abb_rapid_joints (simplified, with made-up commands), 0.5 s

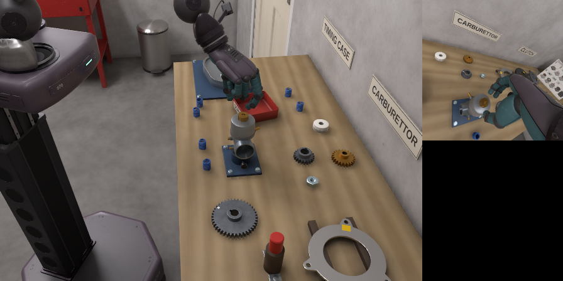R joints -43 35 -33 113 -15 5 48, 548 96 193, 0 0 -100, 97 -24 0, 37, tips 15 21 124, 24 73 125, 6 73 125, -10 40 66, -22 40 60. Torso joints 844. Base. Camera 714 -616 687, -24 72 -65, 95 31 -2
MoveAbsJ [-43.2,34.9,-33.3,112.7,-14.7,5.0,48.4], v10, fine, tool0;
g_MoveTo 37.2;
Set_thumb [15.0,20.8,124.2];
Set_index [23.8,73.1,125.5];
Set_middle [5.9,72.9,125.3];
Set_ring [-10.0,39.9,65.8];
Set_little [-21.7,39.5,59.9];
Set_torso [843.7];
Set_base [0.0,0.0,0.0];

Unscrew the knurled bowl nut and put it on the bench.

MoveAbsJ [-41.0,41.4,-31.8,111.1,-13.3,0.4,49.1], v80, fine, tool0;
g_MoveTo 25.2;
Set_thumb [15.1,27.0,124.2];
Set_index [23.8,64.9,125.5];
Set_middle [5.9,65.8,125.4];
Set_ring [-10.3,39.9,66.1];
Set_little [-21.5,39.5,60.0];
